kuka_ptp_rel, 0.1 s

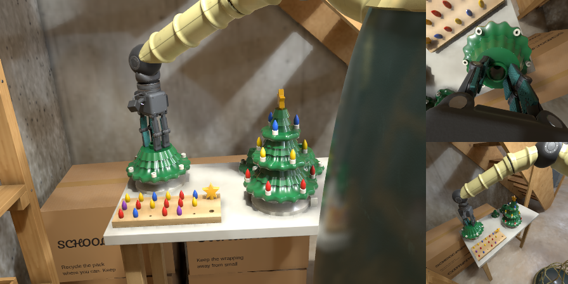R joints 114 -3 30 57 -30 -63 101, 949 32 135, 0 -1 -100, 94 34 0, 40. Torso joints 621. Base. Camera -21 276 504, 85 -37 -36, -42 -91 -6

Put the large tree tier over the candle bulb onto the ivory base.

PTP_REL {A1 -0.05, A2 -0.01, A3 0.00, A4 -0.08, A5 0.01, A6 -0.03, A7 -0.03}
GRIP(55.3)
